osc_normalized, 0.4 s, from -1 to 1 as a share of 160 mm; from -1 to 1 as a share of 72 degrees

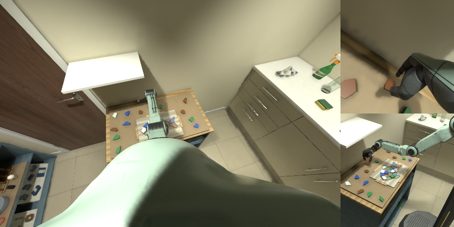R 795 70 71, 0 0 -100, 100 9 0, 21, tips 19 28 148, 20 84 150, 8 52 89, -13 49 80. Base. Camera 98 -11 936, 52 -9 -85, -17 -99 0

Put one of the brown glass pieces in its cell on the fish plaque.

[-0.007, 0.001, -0.047, 0.000, 0.000, 0.000, 0.53, -0.001, -0.029, 0.000, 0.002, 0.032, -0.006, 0.000, 0.000, 0.000, 0.000, 0.000, 0.000, 0.000, 0.000, 0.000]
